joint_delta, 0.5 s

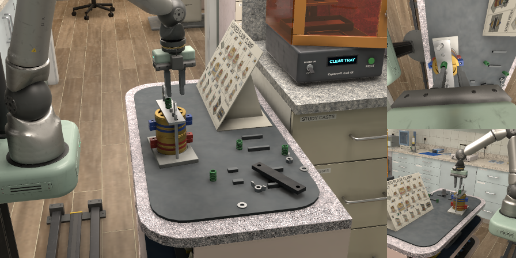R joints 47 14 64 120 -16 54 -72, 428 65 192, 0 0 -100, 99 12 0, 27. Torso joints 481. Base. Camera 283 -1300 741, 13 89 -44, 99 -15 -3

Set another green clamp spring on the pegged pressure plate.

R466631411415384506523502 B500500500
